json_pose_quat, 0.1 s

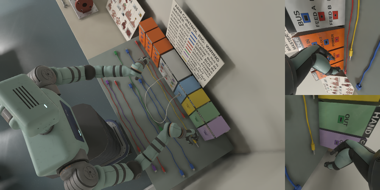R 597 -346 912, 9 -77 -64, 100 9 2, 17, tips 12 18 105, 13 60 106, 6 37 62. L 590 290 911, 5 76 -65, -100 9 2, 17, tips 13 -19 104, 12 -60 106, 6 -36 62. Base. Camera 274 -281 2058, 16 28 -95, 88 -48 1
{"right": {"position": [0.597, -0.346, 0.912], "rotation": [0.322, 0.612, 0.665, -0.280], "gripper": 0.017, "thumb": [0.012, 0.018, 0.105], "index": [0.013, 0.060, 0.106], "middle": [0.006, 0.037, 0.062]}, "left": {"position": [0.590, 0.290, 0.911], "rotation": [0.302, -0.611, 0.672, 0.290], "gripper": 0.017, "thumb": [0.013, -0.019, 0.104], "index": [0.012, -0.060, 0.106], "middle": [0.006, -0.036, 0.062]}, "base": [0.000, 0.000, 0.000]}

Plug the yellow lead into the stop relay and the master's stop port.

{"right": {"position": [0.615, -0.346, 0.887], "rotation": [0.305, 0.631, 0.650, -0.292], "index": [0.012, 0.060, 0.106], "middle": [0.006, 0.037, 0.061]}, "left": {"position": [0.608, 0.290, 0.886], "rotation": [0.299, -0.629, 0.654, 0.296], "middle": [0.005, -0.036, 0.062]}}
